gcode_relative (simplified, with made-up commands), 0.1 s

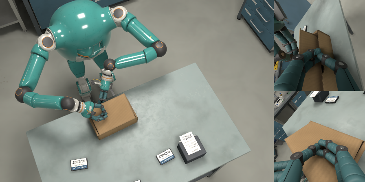R 592 -87 979, 30 68 -67, 63 -66 -40, 0, tips 0 -6 145, 12 5 146, -12 -5 137. L 506 -81 943, 57 -54 -62, -68 11 -72, 0, tips 0 3 144, 12 -4 147, -12 -1 146. Base. Camera 1249 -215 2620, -39 19 -90, 42 91 1

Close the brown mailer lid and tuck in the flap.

T1 G91 G1 X-1.0 Y-0.5 Z-3.8
T2 G91 G1 X-3.8 Y-0.2 Z3.1 A0.1 B-1.6 C-0.7 S0.0
